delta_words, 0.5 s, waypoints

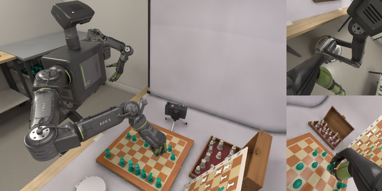R 47 608 512, 1 100 0, 92 -1 -39, 8, tips 15 36 124, 24 60 125, 6 58 125, -10 42 57, -22 41 52. L -266 598 1235, -87 48 10, -24 -60 76, 96, tips 15 12 123, 21 -106 124, 4 -106 125, -13 -107 122, -28 -104 102. Base. Camera 1453, -1 55 84, 100 1 0

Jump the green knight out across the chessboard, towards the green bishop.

R left 25 up 3 away 12 cw 21 close 8t501505499i499496499m500497499r500500501l501500501 L left 1 tipaway 1 B500500500
